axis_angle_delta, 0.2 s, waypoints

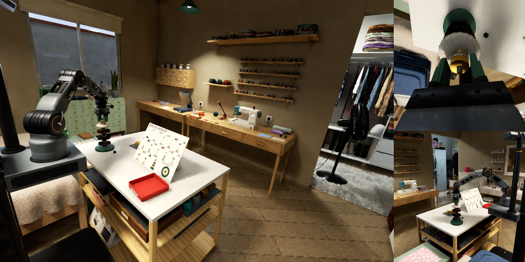R 454 393 1025, 0 0 -100, 54 -84 0, 42. Base. Camera -70 -1037 1428, 72 62 -31, 67 -74 8

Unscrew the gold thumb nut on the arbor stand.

position: 0.0 0.0 0.0; rotation: 0.00 0.00 -1.00 2.0; gripper: 4.9
base: 0.0 0.0 0.0
